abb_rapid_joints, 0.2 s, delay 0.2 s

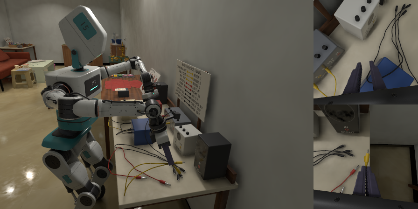R joints 104 47 -107 64 100 -69 1, 649 -375 168, 33 7 -94, 25 -97 2, 3. L joints 109 29 -106 101 90 -67 50, 527 74 166, 32 -13 -94, -38 -93 0, 23. Torso joints 322. Base. Camera 661 -1071 696, -11 93 -36, 99 13 4
T_ROB_R: MoveAbsJ [104.0,46.9,-106.8,64.0,100.1,-69.1,1.5], vmax, fine, tool0;
T_ROB_R: g_MoveTo 3.0;
T_ROB_L: MoveAbsJ [108.7,29.3,-105.8,101.0,89.5,-67.3,50.3], vmax, fine, tool0;
T_ROB_L: g_MoveTo 23.0;
Set_torso [321.9];
Set_base [0.0,0.0,0.0];

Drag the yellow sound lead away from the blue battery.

T_ROB_R: MoveAbsJ [95.2,39.6,-106.0,50.9,104.4,-62.1,-6.0], vmax, fine, tool0;
T_ROB_R: g_MoveTo 0.1;
T_ROB_L: MoveAbsJ [108.7,29.3,-105.8,101.0,89.6,-67.3,50.2], vmax, fine, tool0;
